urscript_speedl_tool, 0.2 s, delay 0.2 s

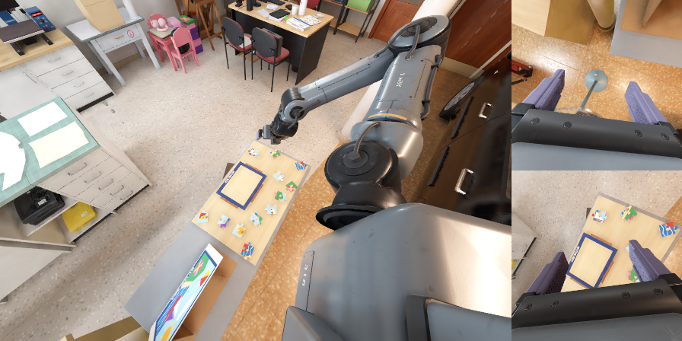R 61 614 508, -18 86 48, 98 16 9, 94. L -204 689 -444, -26 96 -5, 52 18 84, 94. Base. Head -73 61. Camera 1040, 0 88 48, 100 0 0

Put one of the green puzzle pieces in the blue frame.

speedl(in_tool([-0.008, 0.124, -0.029, -0.18, -0.14, -0.09]), a=5) # right
rq_move(0) # right
speedl(in_tool([0.000, 0.000, 0.000, 0.00, 0.00, 0.00]), a=5) # left
rq_move(0) # left
set_base([0.000, 0.000, 0.00])
set_head([0.00, 0.00])
